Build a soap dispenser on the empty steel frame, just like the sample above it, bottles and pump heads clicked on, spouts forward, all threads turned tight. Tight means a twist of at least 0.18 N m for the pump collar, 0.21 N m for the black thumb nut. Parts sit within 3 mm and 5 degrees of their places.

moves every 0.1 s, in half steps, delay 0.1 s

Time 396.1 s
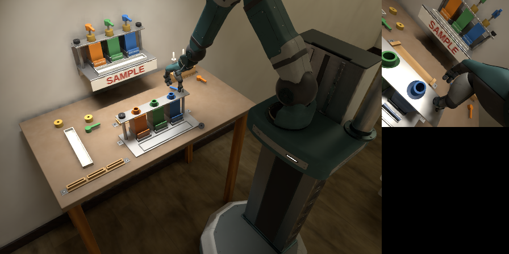C543 R485686518500600500431500572052t515513624i521580625m504581625e540558465

R530500528500510500500
R539500513500510500500
R539500494
R527500476
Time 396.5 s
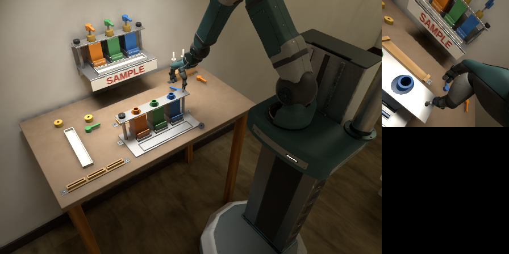C543 R491686522500600500436500577052t515513624i521580625m504581625e542558467

R508498464500496500500
R488500463500492500500
R472502471500490500500
R461500487500492500500
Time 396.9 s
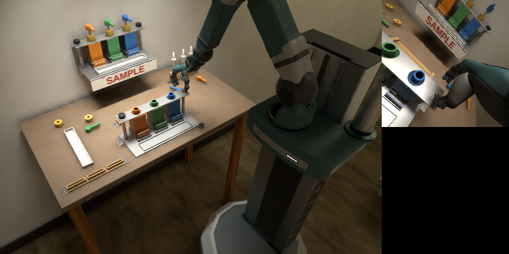C543 R491686515500600500433500574052t515513624i521580625m504581625e543556464

R461500506
R472500523
R491498534500504500500
R512498537500508500500
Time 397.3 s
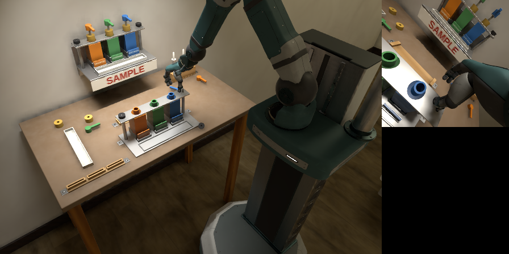C543 R485686518500600500431500572052t515513624i521580625m504581625e540558465

R530500528500508500500
R539500513500508500500
R539500494
R528500477
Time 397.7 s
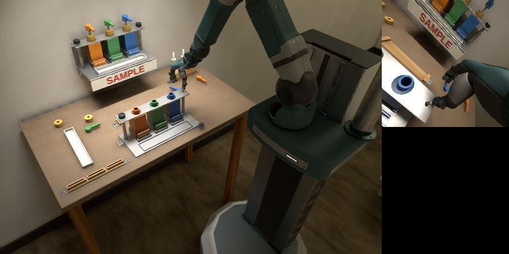C543 R491686522500600500436500577052t515513624i521580625m504581625e542558467

R509500466500496500500
R494500461502490499500
R500500460507480493500
R512498466511472488500
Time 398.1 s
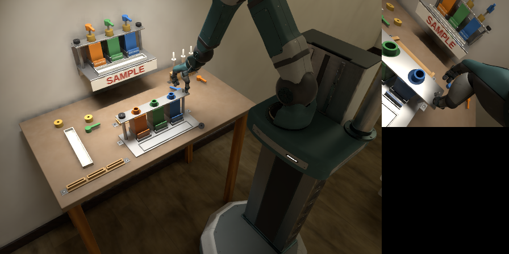C543 R493686515501600501432500573052t515513624i521580625m504581625e543556464

R509498477515470486500
R501500490516470488500
R497500495519470488500
R498502497519470488500
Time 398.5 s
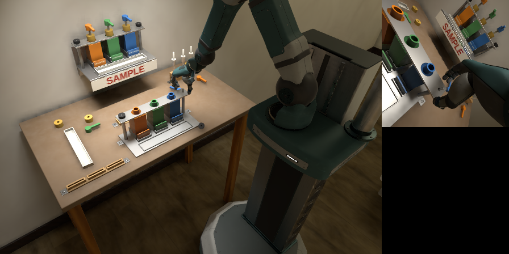C543 R494685511509599514417500556052t515513624i521580625m504581625e543555462

R500502496520470490500
R500502496518474491500
R500500496511484495500
R499500498503494498500
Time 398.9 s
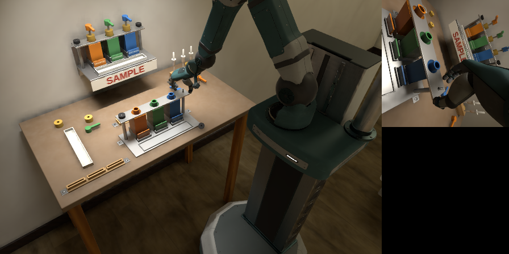C543 R494685511512595530408500538052t515513624i521580625m504581625e542555461

hold
R500500500
Rt500505500i500495500m500495500
hold
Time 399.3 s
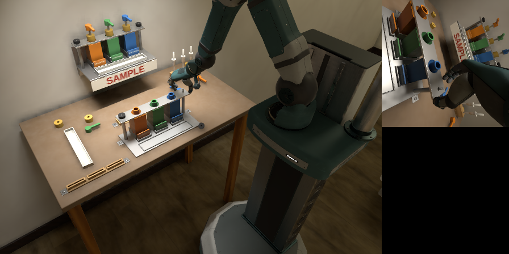C543 R494685511512594530407500537052t515513624i521580625m504581625e542555461

Ri500495500m500495500
Rt500504500i500501500m500495500
Rm500495500
Rt500503500m500495500
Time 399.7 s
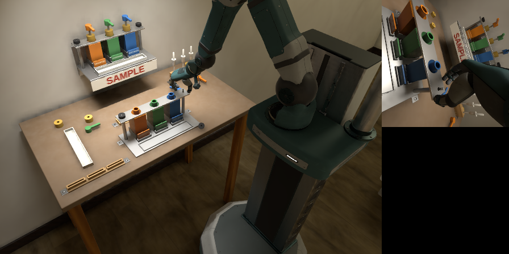C543 R494685511512594530407500537042t515519624i521577625m504574625e542555461

Rt500503500m500495500
Rt500503500m500495500
Rt500503500m500495500
Rt500503500m500495500
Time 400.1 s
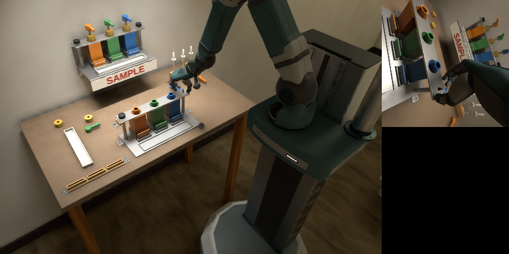C543 R494685511512594530407500537036t515522624i521578625m504567625e542555461

Rt500503500m500495500
Rt500503500m500495500
Rt500498500m500495500
Rm500495500
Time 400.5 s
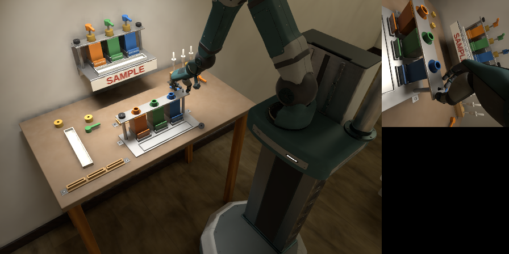C543 R494685511512594530407500537030t515525624i521578625m504561625e542555461

Rm500495500
Rm500495500
Rm500495500
Rm500495500
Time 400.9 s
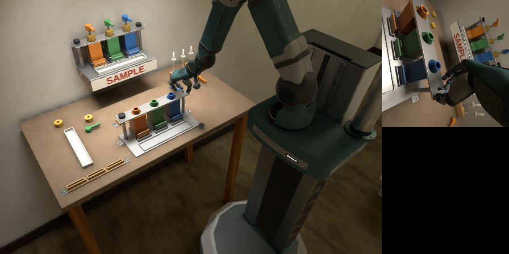C543 R494685511512594530407500537030t515522624i521578625m504555625e542555461

Rt500503500i500498500m500500499
Rt501512498i500492499m500498498
Rt500505500i500495500m500498500
Rt500503501i501500500
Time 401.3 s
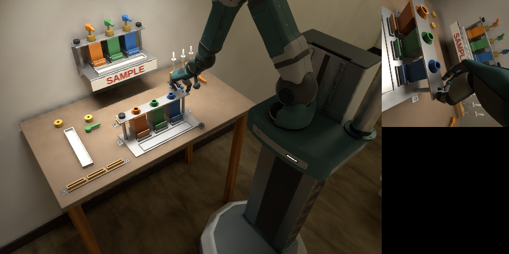C543 R494685511512594530407500537021t516528623i521577625m504552624e542555461

Rt499501501
Rt500503500
Rt500505500
Rt500505500
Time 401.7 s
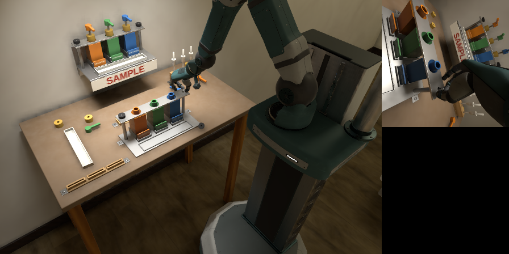C543 R494685511512594530407500537019t515530624i521578625m504550625e542555461

hold
Rt500504500
Rt500504500
Rt500504500
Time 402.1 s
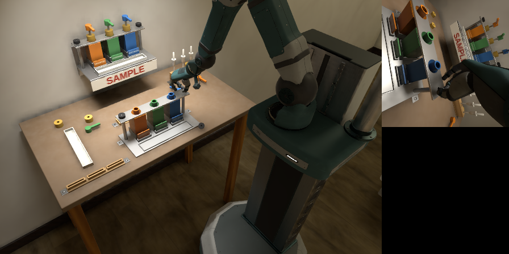C543 R494685511512594530407500537014t515535624i521578625m504550625e542555461

Rt500501500i500499500
Rt501510496i499492499m500497498
Rt502519492i499486498m500494497
Rt502524489i499482496m500492496
R500500500498504501500t502522490i500482496m500495497
R497498502487518506500i500481496m501497499
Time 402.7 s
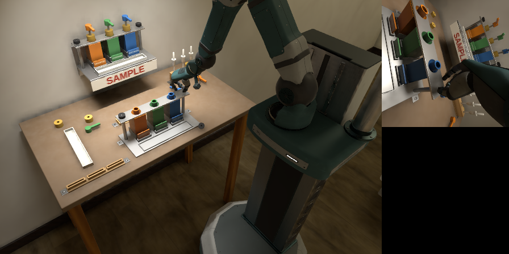C543 R495686511512594530407500537007t516539623i520578625m504546623e542555461

R496496505477532512500t501520491m501498499
R497496507474538514500
R497496507475540516500
R500496507479540518500
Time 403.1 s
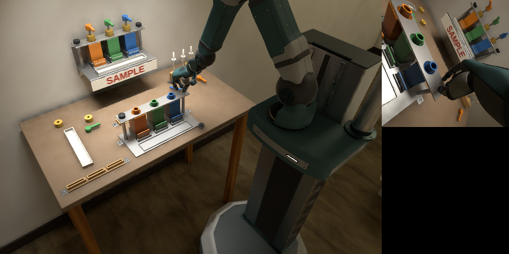C543 R495686511510598515417500555003t518542623i520575625m505543622e543555462

R500498507480540520500t497515493m500498499
R502500506480542520500t497509496i500496499m500501500
R504500507481542522500i500495499m500502501
R505502504485540524500
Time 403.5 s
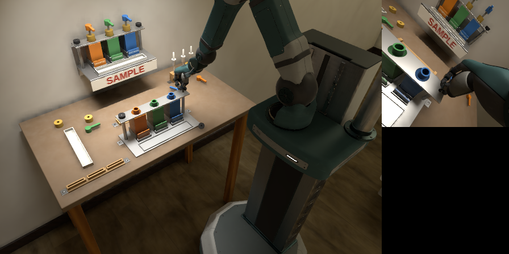C543 R494685511497600498437500578000t519555618i520564623m505540620e544555462

R507502503487538525500t499507497
R506502501488538526500
R506502501488536526500i500493498
R503502501494522516500t499508496i500492498
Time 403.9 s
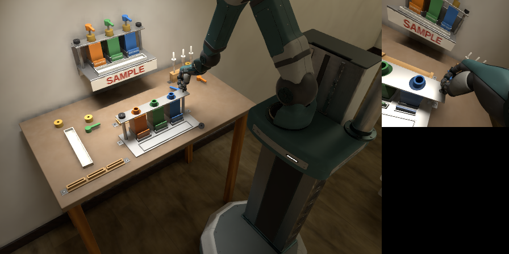C543 R495685512476597491463500593000t519555618i520565623m505541620e545555464

hold
R500500500t499504498i500495499m500502502
Rt498497501i501500500m499504503
Rt497489504i501505501m499506504
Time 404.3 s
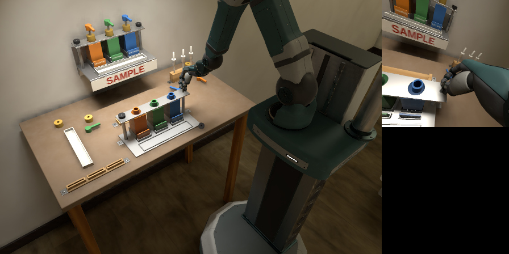C543 R495685512468594490472500596000t519555618i520565624m505542621e545555464

Rt497487505i501507502m499507504
R500500500500500500500t497491504i500503501m500505503
Rt497487504i500499500m500509502
Rt497481505i500496500m500514502
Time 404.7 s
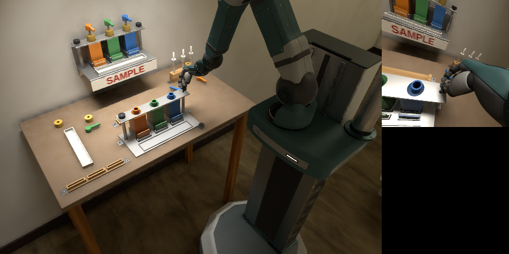C543 R495685512468594491472500596000t518552620i521570625m504546623e545555464

Rt497476505i500496500m500519503
Rt497475505m500514501
Rt498472505
Rt498470505m500503500
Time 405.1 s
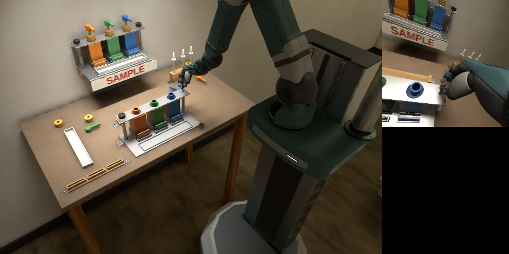C543 R494684513468594491472499596004t517546619i521566625m504564625e545555464

Rt497467505
Rt497465506
Rt497464506
Rt497462506
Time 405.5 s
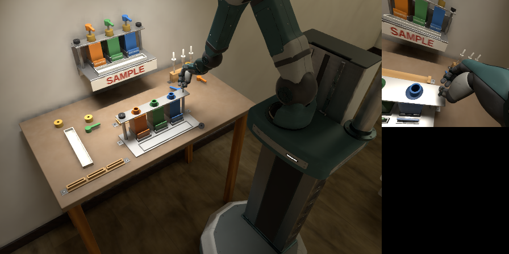C543 R494683514468594491472499596010t516541619i521566625m504566625e545555464

Rt497459505
R506510484t497458505
R506500484t497458504
R505486490t497475502
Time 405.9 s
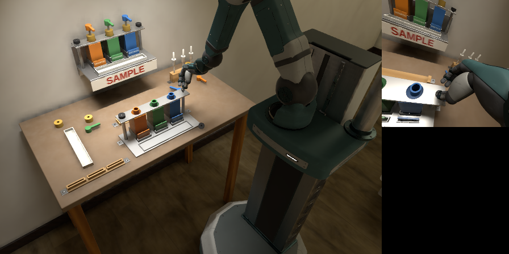C543 R495684512468594490472500596036t515515626i521566625m504566625e546554463

R500474500t501515500
R501478502t501525500
R498482501t501522499
R499486498
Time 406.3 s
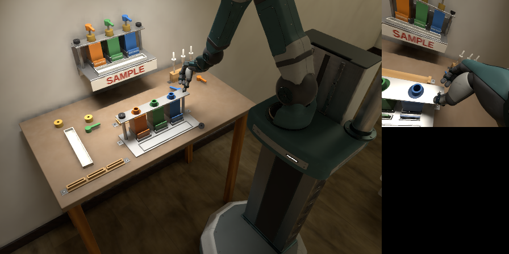C543 R495679512468594491472500596030t515520626i521566625m504566625e548552461

hold
R500498500
hold
hold
R514504496503494493500t500505500i500496500m500495500
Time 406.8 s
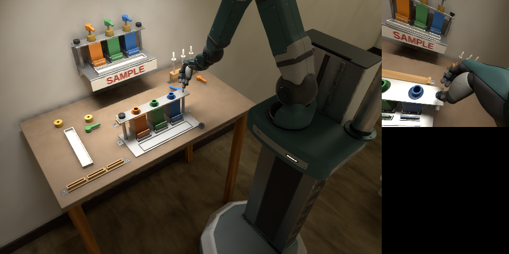C543 R495678512468594491472500596023t515527625i521566625m504566625e549551459

R531506490505486485500
R542508485508480479500t500505500i500496500m500495500
R546514480509476477500t500505500i500496500m500495500
R545526474510474479500t500505500i500496500m500495500
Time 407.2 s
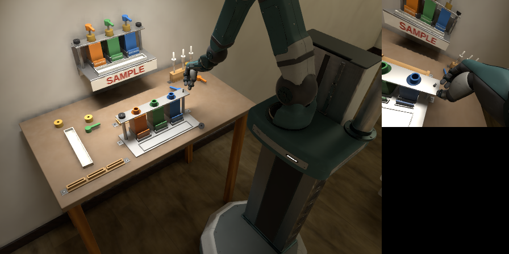C543 R502680509480598492461500592014t515532625i521562625m504561625e551550459

R544540465509474480500t500504500i500495500
R540558455510474482500t500503499i500499500m500499500
R536572449509474485500t500508498i500496499m500497499
R528576447507478488500t500501500i500499500m499500500
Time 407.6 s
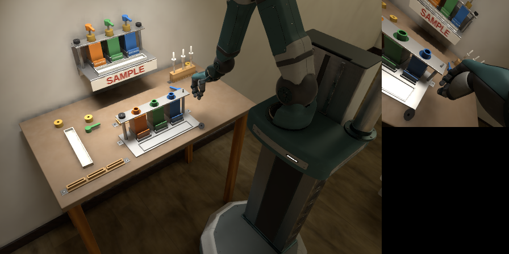C543 R512690501496600497443500582005t515538624i521558625m504557625e549552461

R518572450506484494500i500499500
R511558457503490498500t500497501
R506542468500494500500
R501526480500496500500m501500500
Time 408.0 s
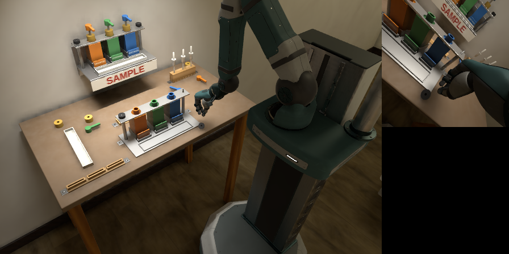C543 R516704492500600500435500576003t515538624i521556625m503556625e540562470

R500516488
R500508493
hold
hold
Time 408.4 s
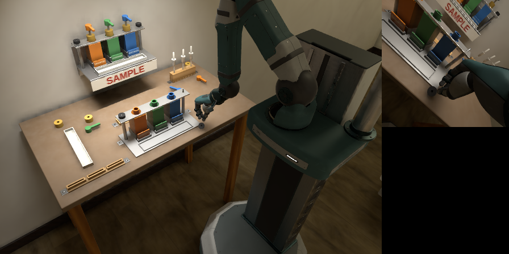C543 R516707489500600500434500575003t515538625i521556625m504556625e536566472

hold
hold
R500502500
hold
R500500500
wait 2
R499514498
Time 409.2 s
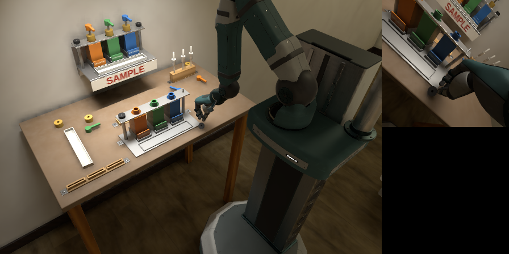C543 R516707489500600500434500575003t515538625i521556625m504556625e536566472

R498528497500498500500
R498526497
R500518500
R503512501
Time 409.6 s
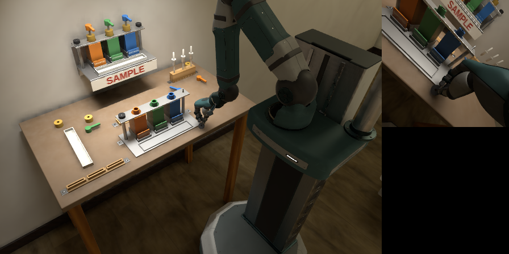C543 R516711489500600500433500574003t515538625i521556625m504556625e533571475

R504508502500502500500
R509506506500504500500
R513504509500506500500i500499500
R516504511500506500500
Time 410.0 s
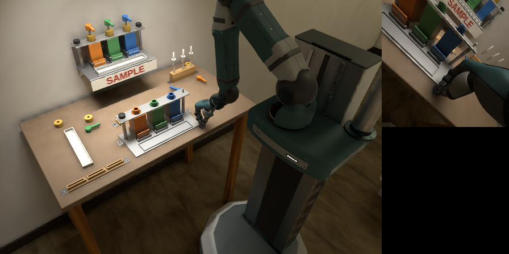C543 R517713489500600500434500575004t515538625i521557625m504556625e533573476

R516502511500506500500
R516502514499506498500
R512500519500506500500
R508500523500506500500
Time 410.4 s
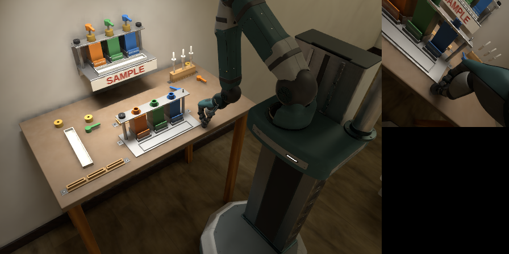C543 R520713492500600500438500578004t515538625i521556625m504556625e535573478

R505500523500506500500
R505500523500504500500
R505500523500504500500
R504498521500504500500
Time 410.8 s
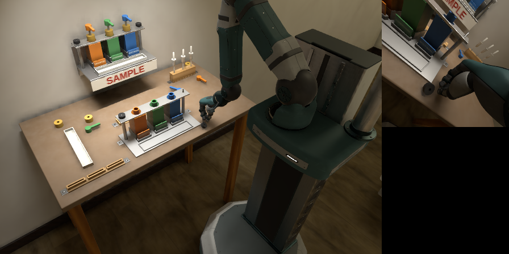C543 R521714497500600500441500581004t515538625i521556625m504556625e538573480

R504498517500504500500
R504500510
hold
hold
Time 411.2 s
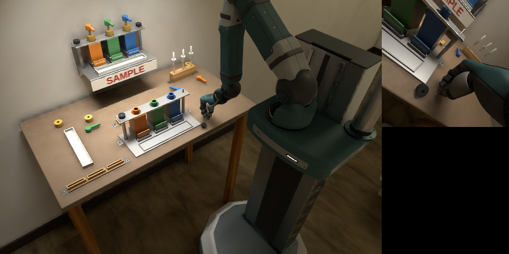C543 R522713500500600500443500582004t515538625i521556625m504556625e539573481

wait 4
R500496500
R500482500e500482500
R500466500e498466501
R500454500e500456500
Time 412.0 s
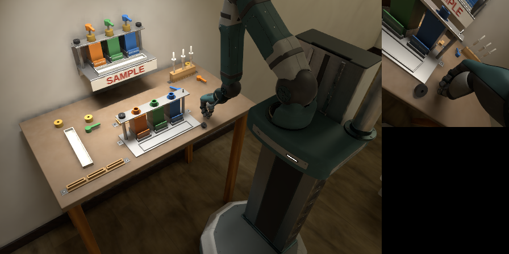C543 R522712500500600500443500582004t515538625i521556625m504556625e540571481

R500454500e502454499
R500460500e499460503
R500474500e498474504
hold
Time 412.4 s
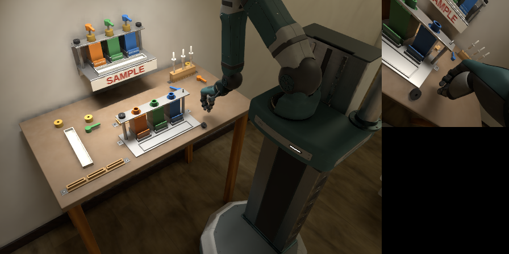C543 R522702500500600500443500582004t515538625i521556625m504556625e540561481

hold
hold
hold
hold
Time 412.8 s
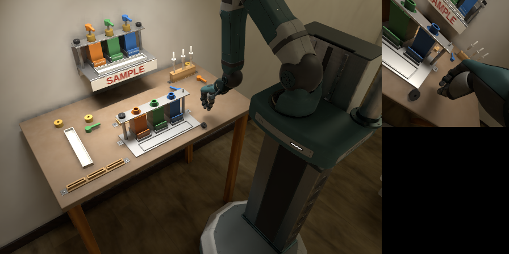C543 R522701500500600500443500582004t515538625i521556625m504556625e539560481

R500502496499506506500t500491500i500510500m500509500
R500502493498514511500t500479500i500521500m500519500
R499504491497518514500m500519500
R498504489498518515500
